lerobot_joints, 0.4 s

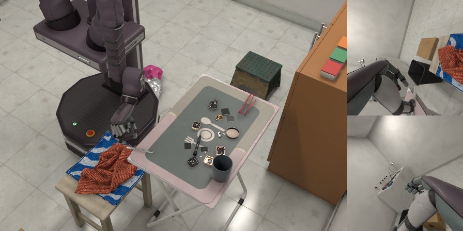R joints -16 -3 -21 127 86 42 -46, 480 -59 1094, 6 97 -25, 100 -6 0, 114, tips 15 -24 137, 21 109 141, 4 109 141, -13 110 136, -28 111 118. L joints 16 24 -33 142 -30 -46 -45, 387 526 741, 19 50 -85, -95 32 -2, 21, tips 15 -14 140, 15 -63 141, 6 -35 80, -9 -32 70, -22 -31 62. Torso joints 447. Camera 1062 1211 2000, -53 -37 -76, -57 82 0
{"right_j1.pos": -15.7, "right_j2.pos": -3.1, "right_j3.pos": -20.6, "right_j4.pos": 126.6, "right_j5.pos": 85.9, "right_j6.pos": 42.0, "right_j7.pos": -45.7, "right_grip.pos": 100, "right_thumb_x.pos": 15.1, "right_thumb_y.pos": -24.4, "right_thumb_z.pos": 137.4, "right_index_x.pos": 21.1, "right_index_y.pos": 109.2, "right_index_z.pos": 140.6, "right_middle_x.pos": 3.9, "right_middle_y.pos": 109.5, "right_middle_z.pos": 140.5, "right_ring_x.pos": -12.6, "right_ring_y.pos": 110.0, "right_ring_z.pos": 135.9, "right_little_x.pos": -28.1, "right_little_y.pos": 111.1, "right_little_z.pos": 118.2, "left_j1.pos": 16.3, "left_j2.pos": 24.2, "left_j3.pos": -33.3, "left_j4.pos": 142.2, "left_j5.pos": -30.3, "left_j6.pos": -46.1, "left_j7.pos": -44.6, "left_grip.pos": 18, "left_thumb_x.pos": 15.0, "left_thumb_y.pos": -13.7, "left_thumb_z.pos": 139.6, "left_index_x.pos": 15.3, "left_index_y.pos": -63.2, "left_index_z.pos": 140.6, "left_middle_x.pos": 6.3, "left_middle_y.pos": -35.2, "left_middle_z.pos": 79.6, "left_ring_x.pos": -8.6, "left_ring_y.pos": -32.4, "left_ring_z.pos": 69.8, "left_little_x.pos": -22.2, "left_little_y.pos": -31.3, "left_little_z.pos": 62.5, "t1.pos": 446.5}

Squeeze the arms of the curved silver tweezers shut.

{"right_j1.pos": -15.8, "right_j2.pos": -3.1, "right_j3.pos": -20.6, "right_j4.pos": 126.5, "right_j5.pos": 85.8, "right_j6.pos": 42.0, "right_j7.pos": -45.5, "right_grip.pos": 100, "right_thumb_x.pos": 15.1, "right_thumb_y.pos": -24.4, "right_thumb_z.pos": 137.4, "right_index_x.pos": 21.1, "right_index_y.pos": 109.2, "right_index_z.pos": 140.6, "right_middle_x.pos": 3.9, "right_middle_y.pos": 109.5, "right_middle_z.pos": 140.5, "right_ring_x.pos": -12.6, "right_ring_y.pos": 110.0, "right_ring_z.pos": 135.9, "right_little_x.pos": -28.1, "right_little_y.pos": 111.1, "right_little_z.pos": 118.2, "left_j1.pos": 1.9, "left_j2.pos": 33.4, "left_j3.pos": -41.5, "left_j4.pos": 144.8, "left_j5.pos": -20.4, "left_j6.pos": -49.2, "left_j7.pos": -74.4, "left_grip.pos": 11, "left_thumb_x.pos": 15.1, "left_thumb_y.pos": -20.9, "left_thumb_z.pos": 138.7, "left_index_x.pos": 15.3, "left_index_y.pos": -55.5, "left_index_z.pos": 138.7, "left_middle_x.pos": 6.3, "left_middle_y.pos": -35.2, "left_middle_z.pos": 77.6, "left_ring_x.pos": -8.6, "left_ring_y.pos": -32.4, "left_ring_z.pos": 67.8, "left_little_x.pos": -22.3, "left_little_y.pos": -32.3, "left_little_z.pos": 60.4, "t1.pos": 445.7}
